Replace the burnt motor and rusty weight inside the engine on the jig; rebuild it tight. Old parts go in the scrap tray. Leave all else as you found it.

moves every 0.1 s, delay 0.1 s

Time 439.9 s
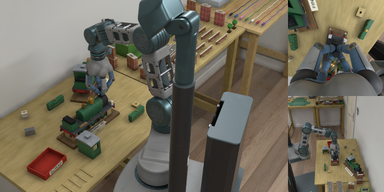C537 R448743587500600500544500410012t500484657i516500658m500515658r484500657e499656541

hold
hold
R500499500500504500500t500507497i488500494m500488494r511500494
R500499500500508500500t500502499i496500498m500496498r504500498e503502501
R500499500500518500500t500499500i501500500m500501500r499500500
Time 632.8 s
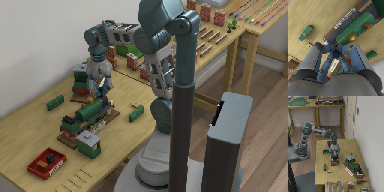C537 R447745587500600500425500566012t500485657i516500657m500516657r485500657e500657542

R499499500500559500500
R500500500500559500500
R499500500500560500500
R499499500500560500500
R500500500500559500500
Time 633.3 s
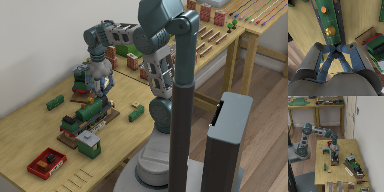C537 R447745587500600500522500598012t500485657i516500657m500516657r485500657e499657542

R500500500500559500500
R500499500500560500500e501500500
R500499500500560500500
R500500500501559500500t500509495i485500492m500486492r515500491
R500500500501560500500t500508496i487500493m500488493r514500492
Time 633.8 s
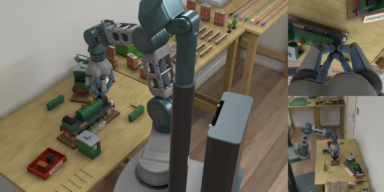C537 R447745587500600500596500529012t500485657i516500657m500516657r485500657e498657542

R500499500500560500500t500509496i485500492m500486492r515500491
R500500500500485500500i484500492m500484492r517500491
hold
Ri485500492
hold
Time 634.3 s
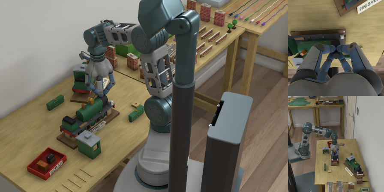C537 R447745587500600500599500510012t500486657i515500657m500517657r484500657e498656541

hold
Rt500506497i490500495m500489495r512500494
R500501500t500501499i498500499m500497499r503500499
Rt500498500i502500500m500502500r498500500
R500500500t500496500i504500500m500504500r496500500
R500493500t500493500i507500500m500506500r493500500
R500483500500499500500t500481501i519500500m500519500r481500500
R498473500500493500500t500473501i528500500m500528500r472500500
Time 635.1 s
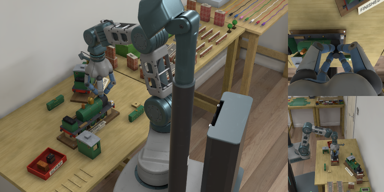C537 R447744587500600500599500511021t500481657i519500657m500521657r480500658e498656541

R495469501500484500500t500469501i535500500m500536500r465500500
R488477504500471500500t500474500i527500500m500525500
R481488507500460500500
R473498509500454499500t500493499
R468504510500452499500m500502500e474511518
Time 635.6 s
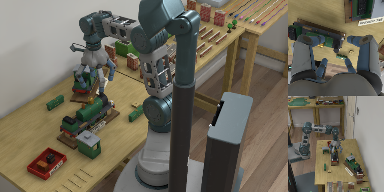C537 R443732589500600500588500547097t500442658i558500658m500558658r442500658e496656541

R463510512500452500500
R460515514500452501500r499500500
R456520514500451501500
R455523514500451500500
R456525515500451500500
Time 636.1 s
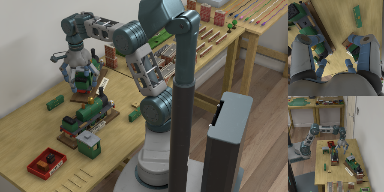C537 R423738595500600500521500598101t500440657i560500658m500560658r440500658e479663551

R456527515500451501500
R458529513501452501500
R461529512501455501500e465531514
R465530511501463501500
R470531511500474501500
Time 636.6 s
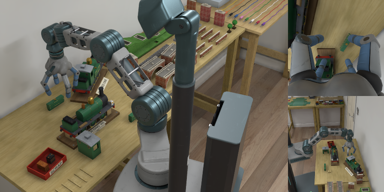C537 R401752602501600499439501579101t500440657i560500658m500560658r440500658e458677560

R479527507501486501500
R489520504501495500500
R497510501
R499503501
hold
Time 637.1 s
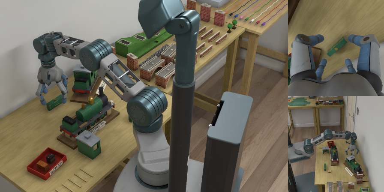C537 R392764606501600499421501561101t500440657i560500658m500560658r440500658e449687564

hold
R500507500
R500514501
R500518501
R500515501
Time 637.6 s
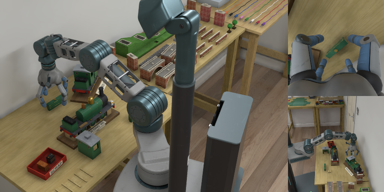C537 R392768606500600500421501562101t500440657i560500658m500560658r440500658e449688564

R501509500
hold
hold
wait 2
Rt500483501i485500500m500486500r514500500
Rt500489502m500488501
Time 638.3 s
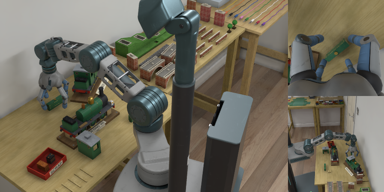C537 R392771606500600500421500562101t500440657i560500658m500560658r440500658e448689564

Rt500490502i486500500m500488501r514500500
Rt500491501i486500499m500489500r514500499
Rt500489500i485500498m500488500r515500499
Rt500488499m500488499
Rt500488498m500488499
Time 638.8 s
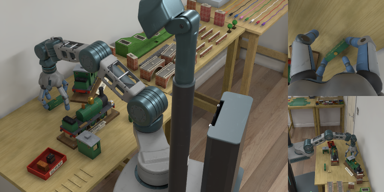C537 R392771606500600500421500562103t500420660i551500659m500542659r449500659e448689564

Rt500490498m500490499
hold
hold
R500495500
R500489499
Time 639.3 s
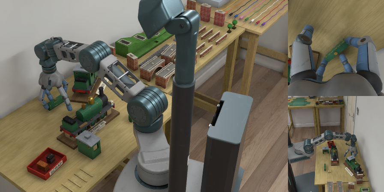C537 R392771606500600500421500562103t500406657i551500659m500529657r449500659e448689564

R502480498
R505472496
R511464492e516482492
R518460486e523477489
R525460481499500500500
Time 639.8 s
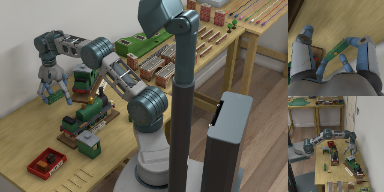C537 R394760604500600500421500562103t500406657i551500659m500528657r449500659e452683562

R529463477
R533469474
R535473472
R538478470
R539484469499499499500
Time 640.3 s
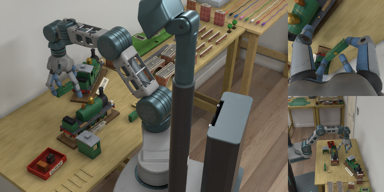C537 R409742592500600500422500562103t500406657i551500659m500528657r449500659e470668553

R539495469
R535507472
R525521481
R513529490
R504528496
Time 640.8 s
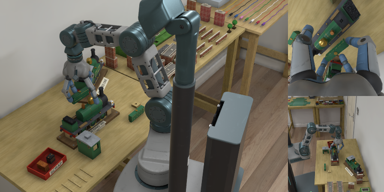C537 R427742578500600500421500561103t500406657i551500659m500528657r449500659e488659543

R501520499
R501510500
R500503500
hold
hold
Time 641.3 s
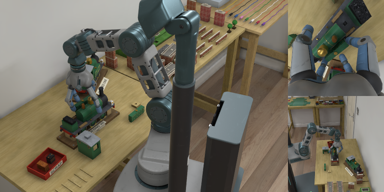C537 R428751577501600499421501561103t500406657i551500659m500528657r449500659e487660544

R500500499
R501502499
R501504499
R501504499e501504501
R500504500
R501504500
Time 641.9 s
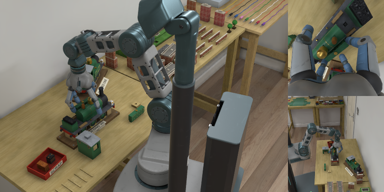C537 R429752577501600499421501561103t500406657i551500659m500528657r449500659e487661544

R500505500
R500505500
R500503500
hold
R500502500
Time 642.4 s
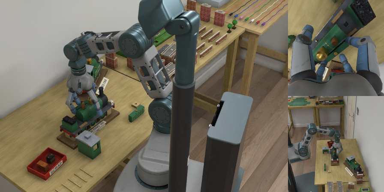C537 R429754577501600499421501561103t500406657i551500659m500528657r449500659e487662544

R500500500
hold
hold
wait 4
R500502500
hold
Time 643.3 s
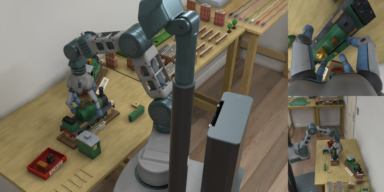C537 R429754577501600499421501561103t500406657i551500659m500528657r449500659e487662544

R500502500
hold
hold
Ri509500500m500510500r491500500
Ri518500500m500513502r483500500
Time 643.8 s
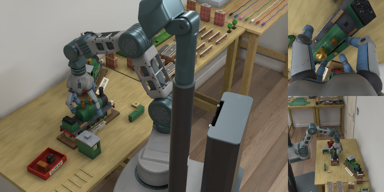C537 R429754577501600499421501561103t500406657i551500659m500528657r449500659e486662544

Ri518500499m500518503r482500499
Ri511500499m500518503r490500499
Ri500500499m500518502r501500499
Ri495500499m500519500r505500499
Rm500519499
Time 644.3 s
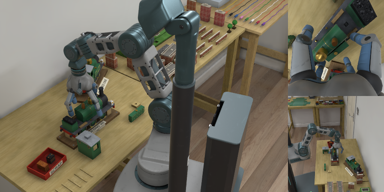C537 R429755577501600499421501561129t500406657i566500658m500554661r434500659e486662545

Rm500517499
Rm500512499
Ri499500500m500509500
Rm500507500
Rm500506500
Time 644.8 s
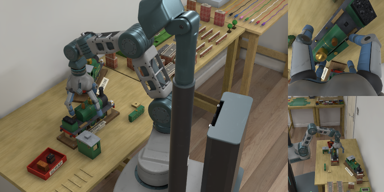C537 R429755577501600499421501561150t500406657i563500657m500575660r437500658e486662545

Rm500506500
R500496500m500506499
R500489500m500507499
R501478500m500506499
R502467500m500506499
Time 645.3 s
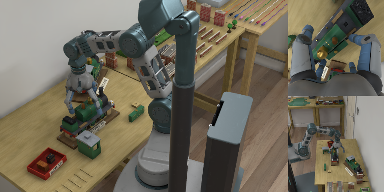C537 R429752577501600499421501561159t500406657i563500657m500585659r438500658e487661544

R507458501m500506499
R515455502m500506499
R528461504
R540472506
R547488507
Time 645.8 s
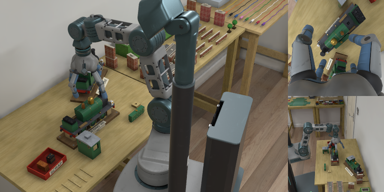C537 R437731578500600499421501561160t500406657i563500657m500593658r438500658e496657540

R550502507500501500500
R549513507
R548521506
R545527506
R543531506
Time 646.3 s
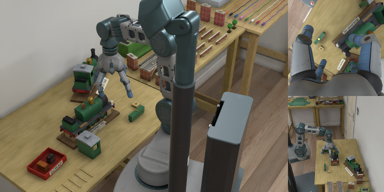C537 R463736581500600499421500562160t500406657i562500657m500593658r438500658e513655534

R540534506
R536537505
R530539504
R523539503
R515533502e501505509
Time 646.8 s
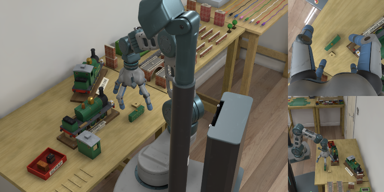C537 R481755584500600499421501562160t500406657i562500657m500593658r438500658e519655533

R508524501
R503514500501500500500
hold
R499501500
hold
